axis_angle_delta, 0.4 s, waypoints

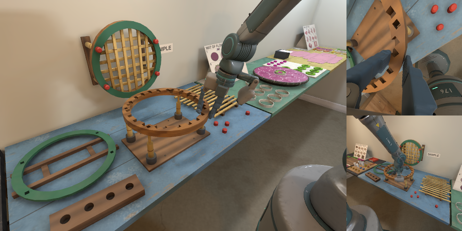R 466 33 158, 17 16 -97, -73 -64 -23, 32. Base. Camera 60 455 516, 71 -45 -54, -53 -85 0

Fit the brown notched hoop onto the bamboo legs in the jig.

position: 0.0 0.2 -4.0; rotation: 0.61 -0.79 0.04 0.6; gripper: 2.2
